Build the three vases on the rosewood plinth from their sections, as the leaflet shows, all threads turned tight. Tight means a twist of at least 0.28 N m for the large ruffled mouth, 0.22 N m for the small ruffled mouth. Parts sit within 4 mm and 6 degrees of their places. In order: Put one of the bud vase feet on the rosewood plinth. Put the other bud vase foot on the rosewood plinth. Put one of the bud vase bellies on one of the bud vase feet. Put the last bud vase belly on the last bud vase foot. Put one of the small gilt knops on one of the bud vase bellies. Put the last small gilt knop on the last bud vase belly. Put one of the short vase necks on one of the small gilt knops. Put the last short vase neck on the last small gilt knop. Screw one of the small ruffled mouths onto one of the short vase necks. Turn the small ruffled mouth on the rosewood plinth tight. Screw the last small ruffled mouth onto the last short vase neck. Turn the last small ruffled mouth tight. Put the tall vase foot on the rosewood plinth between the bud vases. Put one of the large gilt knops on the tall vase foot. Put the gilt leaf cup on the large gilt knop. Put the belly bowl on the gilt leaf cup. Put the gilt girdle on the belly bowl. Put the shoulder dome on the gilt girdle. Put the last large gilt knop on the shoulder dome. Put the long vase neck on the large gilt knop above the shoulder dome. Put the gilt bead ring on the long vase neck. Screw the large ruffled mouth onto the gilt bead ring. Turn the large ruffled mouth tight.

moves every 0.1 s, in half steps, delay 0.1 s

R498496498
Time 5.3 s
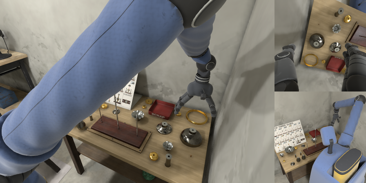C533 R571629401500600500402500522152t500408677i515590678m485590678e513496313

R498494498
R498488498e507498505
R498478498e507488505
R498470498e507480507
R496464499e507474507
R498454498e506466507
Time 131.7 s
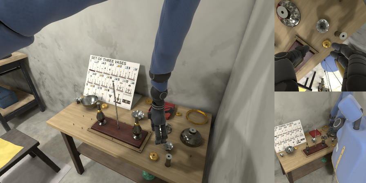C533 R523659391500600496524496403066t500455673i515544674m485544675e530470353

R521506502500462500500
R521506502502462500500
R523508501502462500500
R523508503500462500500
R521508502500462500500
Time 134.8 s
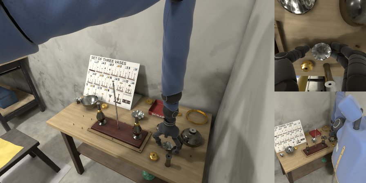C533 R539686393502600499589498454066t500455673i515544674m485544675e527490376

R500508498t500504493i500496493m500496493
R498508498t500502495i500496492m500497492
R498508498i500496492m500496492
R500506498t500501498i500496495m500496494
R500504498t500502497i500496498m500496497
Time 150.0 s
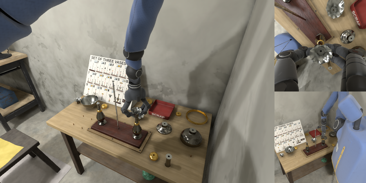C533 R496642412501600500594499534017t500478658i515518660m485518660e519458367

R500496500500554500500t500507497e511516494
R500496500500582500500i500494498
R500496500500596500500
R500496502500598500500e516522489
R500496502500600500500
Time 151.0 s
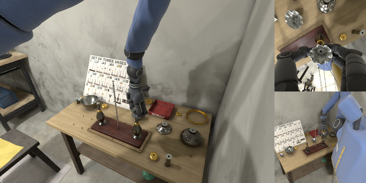C533 R496642413500600499542499409016t500479658i515517660m485517660e525464360

R502496500500600500500
R502496500500600500500e515522483
R502496498500600500500
R502496498500598500500
R502496498500598500500e513520483
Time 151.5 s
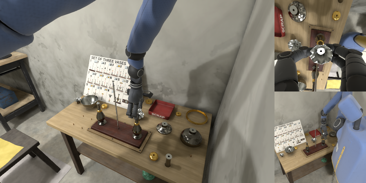C533 R496642413499600499454498411016t500479658i515517660m485517660e529468355

R502496498500598500500
R501496496500600500500e513522483
R501496496500600500500
R501496496500598500500e513522483
R499496496500598498500
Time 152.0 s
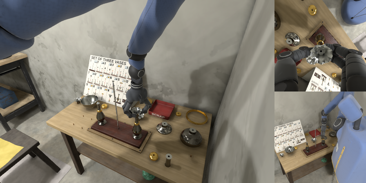C533 R497642412498600500402498483016t500479658i515518660m485517660e532472349

R499496496500600498500
R497496496500598500500e511520483
R497496496500600500500
R497496496500600500500e511524485
R497496496500598500500
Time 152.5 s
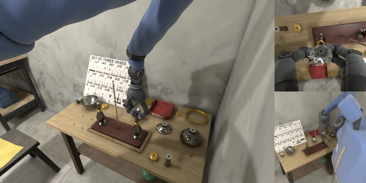C533 R497642412499600501426498567016t500479658i515518660m485518660e534476345

R497496496500598500500
R496496499500600500500e509522492
R496496499500600500500
R496496499500598500500e507526496
R496496499498600498500
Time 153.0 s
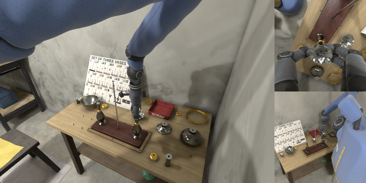C533 R496642412500600502499498600016t500479658i515518660m485517660e537481341

R496496501498588500500e506524501
R498496500500550500500
R498496498500516500500
hold
R498496498500500500500
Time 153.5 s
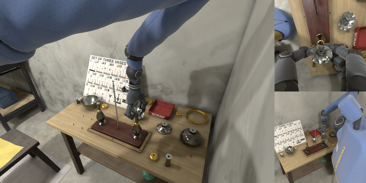C533 R496642412501600501562499578016t500479658i515518660m485517660e538485340

Rt500504498i500496498m500497498
R498496498500496500500t500501500i500499500m500499500
R498496498500492500500t500499500i500501500m500501500
R498496498500486500500t500497500i500502500m500502500
R498496498500472500500t500496500i500503500m500504500
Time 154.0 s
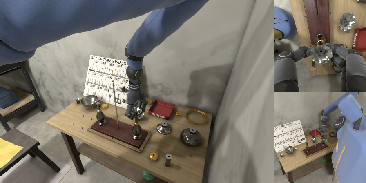C533 R496642412501600501559499581018t500478659i515519661m485518661e538484340

R498498500500442500500e496496511
R500498498500418500500t500499499i500502499
R500498498500408500500t500501500m500502500e495488513
R500496498500406500500m500501499
R500498500500404500500e493490518
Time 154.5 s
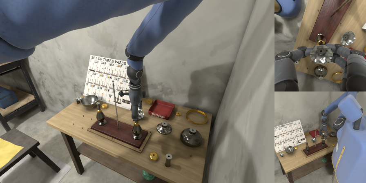C533 R496642411500600501500499600024t500475658i515522660m485522661e537481341

R502498498500404500500
R500496500502402500500
R500496500502402500500e491488516
R500498500500402500500
R500498500500402500500e492490520
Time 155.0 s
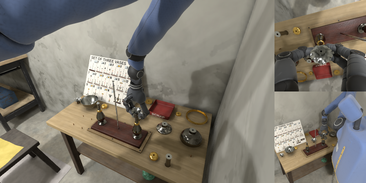C533 R497642412499600501422498562024t500476659i515522660m485523660e534476344

R500496500500400500500
R498496500500400500500e492490522
R500498500500400500500
R500498500500402500500
R498498500500402500500e489490525
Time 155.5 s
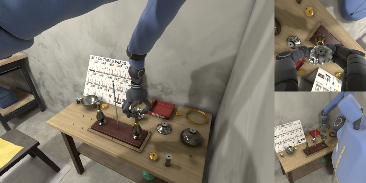C533 R497642412498600500401498484024t500476659i515522660m485523660e532472349

R498496500502400500500
R498496500502400500500
R498496500500402500500e491492524
R496498501500400500500
R496498501500400500500
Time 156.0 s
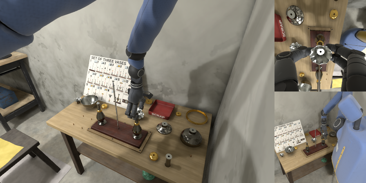C533 R497642412499600499452498412024t500476659i515522660m485523660e529468355

R498498498500400500500e489494525
R498498498500402500500
R496498499500400500500
R496498499500402500500e489496525
R496496499500402500500
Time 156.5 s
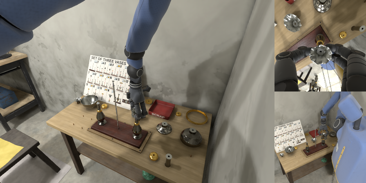C533 R496642413500600498541498409024t500476659i515522660m485523660e525464361

R498496498500400502500
R497498496500400502500e490492518
R497498496502400500500
R497496496502402500500
R499496496500402500500e488492519
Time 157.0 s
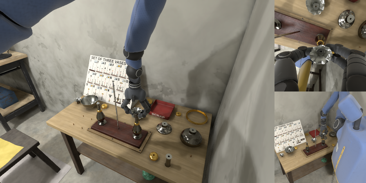C533 R496642412502600499599498487024t500476659i515522660m485523660e522460365

R497498496500410500500
R497498496500446500500
hold
R500496498500498502500
hold
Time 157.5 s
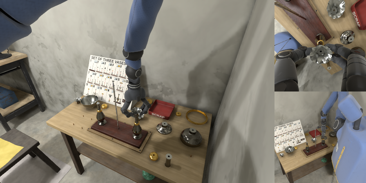C533 R496642412502600500593499537024t500476659i515522660m485523660e519458368

hold
Ri500495500m500495500
hold
R498498498500502500500i500495500
R498498498500504500500i500495500m500501500
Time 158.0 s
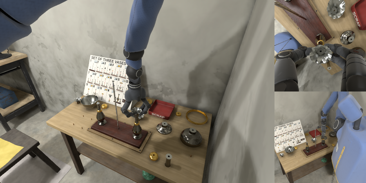C533 R496642412501600500593499537021t500476659i515519660m485520660e519458367

R498498498500506500500i500499500m500499500
R498496498500510498500t500503499i500498499m500497499
R498496498500516498500t500506498i500497498m500495498
R498498498500526500500t500505498
R498498500500554500500e514518491
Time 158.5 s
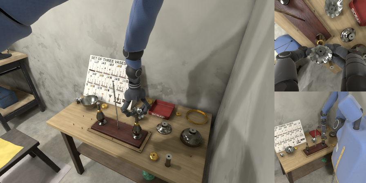C533 R496642412502600499596499527018t500478658i515517660m485519660e519458368

R500496500500582500500
R500496502502596500500t500505498i500495498m500494498
R500496502500600500500t500506498
R500496502500598500500t500507497i500494497m500493497e516522487
R500496502500598498500
